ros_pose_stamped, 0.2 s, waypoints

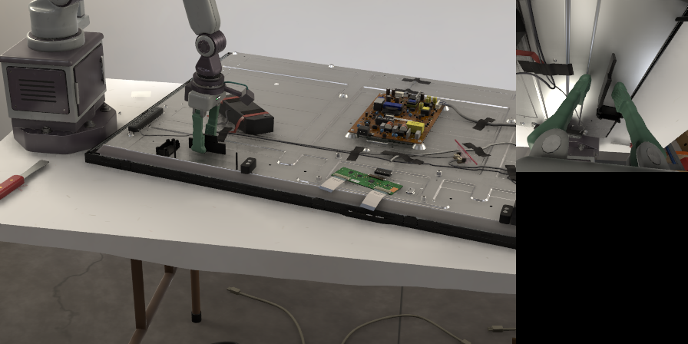R 359 -116 64, -10 4 -99, -23 -97 -1, 36. Camera 772 -1706 809, -17 88 -45, 98 18 0
pose: {position: {x: 0.3590, y: -0.1160, z: 0.0637}, orientation: {x: -0.992, y: 0.117, z: 0.051, w: 0.013}}
gripper: {position: 0.0360}

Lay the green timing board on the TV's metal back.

pose: {position: {x: 0.3601, y: -0.1169, z: 0.0767}, orientation: {x: -0.992, y: 0.117, z: 0.051, w: 0.013}}
